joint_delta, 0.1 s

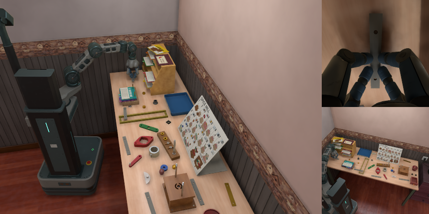R joints 29 38 43 59 0 78 67, 397 -534 35, 0 0 -100, -69 -72 0, 20, tips 0 -19 158, 20 0 158, 0 20 158, -20 0 158. Torso joints 439. Base. Camera -1537 -754 1184, 79 -1 -61, 0 -100 1

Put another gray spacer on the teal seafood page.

R520474486462503552503485t500517491i476500486m500476486r523500486
